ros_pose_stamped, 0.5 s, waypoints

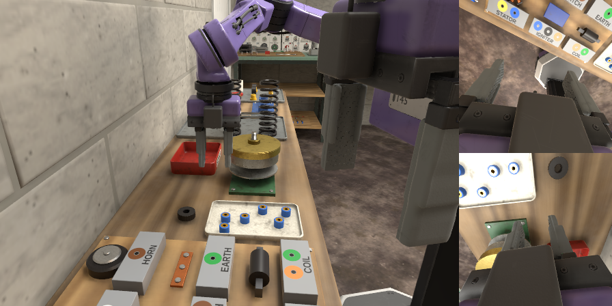R 516 -63 96, 1 0 -100, 98 -20 1, 39. L 451 329 241, 0 0 -100, 0 -100 0, 94. Base. Camera 592 517 352, -16 -91 -38, -98 18 -1
right_pose: {position: {x: 0.5165, y: -0.0632, z: 0.0957}, orientation: {x: 0.773, y: 0.634, z: 0.005, w: 0.004}}
right_gripper: {position: 0.0394}
left_pose: {position: {x: 0.4513, y: 0.3290, z: 0.2406}, orientation: {x: -1.000, y: 0.001, z: 0.000, w: 0.002}}
left_gripper: {position: 0.0940}
base: {forward: 0.0000, left: 0.0000, turn_left: 0.000}

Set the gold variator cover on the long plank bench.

right_pose: {position: {x: 0.4326, y: -0.1301, z: 0.1448}, orientation: {x: 0.987, y: 0.160, z: -0.001, w: 0.000}}
left_pose: {position: {x: 0.4511, y: 0.3291, z: 0.2407}, orientation: {x: -1.000, y: 0.001, z: 0.000, w: 0.002}}
